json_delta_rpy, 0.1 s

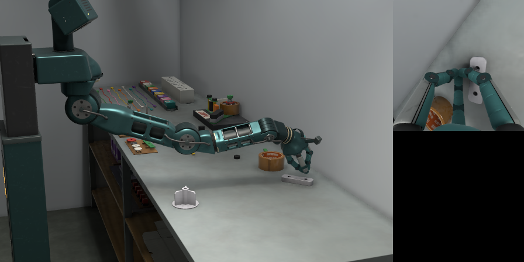R 818 -123 844, 49 9 -87, -86 -16 -49, 0, tips 0 -8 152, 7 4 153, -7 4 153. Base. Camera -215 -1797 1526, 34 90 -27, 94 -35 0

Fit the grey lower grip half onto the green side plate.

{"arm": {"position": {"x": -6.4, "y": -1.3, "z": 0.4}, "rotation": {"roll": -0.4, "pitch": 1.8, "yaw": -0.5}}}
